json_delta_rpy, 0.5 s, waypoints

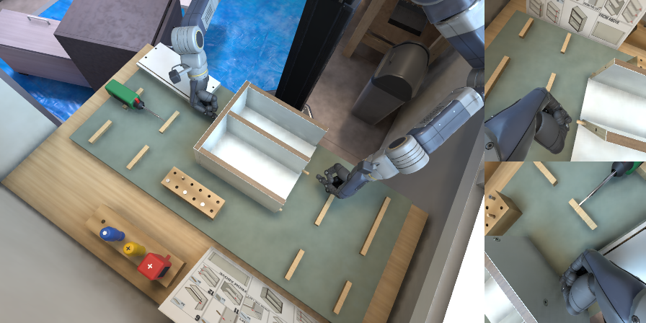R 446 -80 71, 0 87 -50, 33 -47 -82, 0, tips 21 44 80, 17 48 124, 6 43 74, -10 40 67, -22 39 60. L 443 283 89, -10 -74 -66, -68 -43 59, 0, tips 21 -44 80, 17 -47 124, 6 -43 74, -10 -40 66, -23 -39 60. Base. Camera 800 183 840, -33 -14 -93, -55 83 7

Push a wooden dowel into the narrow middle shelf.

{"right": {"position": {"x": -0.1, "y": 0.0, "z": -0.1}, "thumb": {"thumb_x": 0.0, "thumb_y": 0.3, "thumb_z": 0.4}, "index": {"index_x": -0.1, "index_y": -0.1, "index_z": 0.5}, "middle": {"middle_x": 0.0, "middle_y": 0.0, "middle_z": -0.1}, "ring": {"ring_x": 0.0, "ring_y": 0.0, "ring_z": -0.1}, "little": {"little_x": -0.3, "little_y": 0.0, "little_z": -0.1}}, "left": {"position": {"x": -1.0, "y": 0.0, "z": -8.8}, "rotation": {"roll": -9.7, "pitch": 13.4, "yaw": 11.4}, "thumb": {"thumb_x": 0.5, "thumb_y": 0.1, "thumb_z": -0.1}, "index": {"index_x": -0.3, "index_y": 0.1, "index_z": 0.3}, "middle": {"middle_x": 0.0, "middle_y": 0.0, "middle_z": -0.1}, "ring": {"ring_x": -0.3, "ring_y": -0.2, "ring_z": 0.1}, "little": {"little_x": 0.0, "little_y": 0.0, "little_z": -0.1}}, "base": {"forward": 0.1, "left": -0.1, "turn_left": 0.0}}
